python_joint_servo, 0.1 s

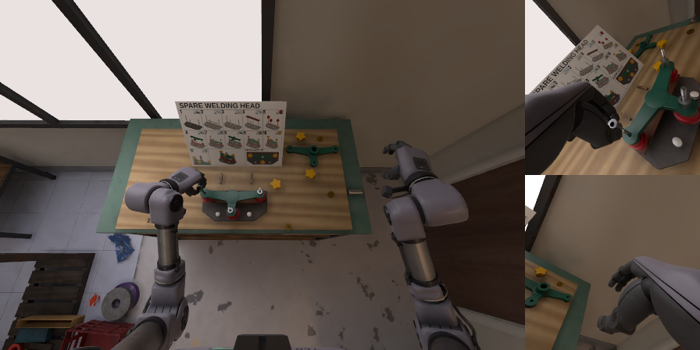R joints -7 34 134 6 -71 34, 469 -381 311, 34 -7 -94, 92 -18 34, 55, tips 15 12 124, 24 82 126, 5 82 125, -11 40 66, -27 38 60. L joints -3 4 125 21 -87 -22, 429 230 177, 2 -1 -100, -87 50 -2, 12, tips 15 -34 124, 22 -60 126, 5 -60 126, -12 -43 56, -28 -40 50. Torso joints 606. Base. Head 0 69. Camera 216 0 854, 36 0 -93, 0 -100 0
right.servo_j([-0.128, 0.592, 2.338, 0.108, -1.243, 0.596])
right.gripper.move(0.055)
right.move_thumb(0.015, 0.012, 0.124)
right.move_index(0.024, 0.082, 0.126)
right.move_middle(0.005, 0.082, 0.125)
right.move_ring(-0.011, 0.040, 0.066)
right.move_little(-0.027, 0.038, 0.060)
left.servo_j([-0.051, 0.077, 2.190, 0.373, -1.527, -0.389])
left.gripper.move(0.012)
left.move_thumb(0.015, -0.034, 0.124)
left.move_index(0.022, -0.060, 0.126)
left.move_middle(0.005, -0.060, 0.126)
left.move_ring(-0.012, -0.043, 0.056)
left.move_little(-0.028, -0.040, 0.050)
torso.move(0.606)
base.move(0.000, 0.000, 0.000)
head.move(0.002, 1.198)

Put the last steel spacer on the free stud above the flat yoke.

right.move_thumb(0.015, 0.012, 0.125)
right.move_index(0.024, 0.081, 0.126)
right.move_ring(-0.011, 0.040, 0.065)
right.move_little(-0.027, 0.037, 0.059)
left.servo_j([-0.062, 0.075, 2.166, 0.372, -1.495, -0.402])
left.gripper.move(0.000)
left.move_thumb(0.016, -0.045, 0.121)
left.move_index(0.022, -0.055, 0.124)
left.move_middle(0.005, -0.054, 0.123)
left.move_ring(-0.012, -0.042, 0.056)
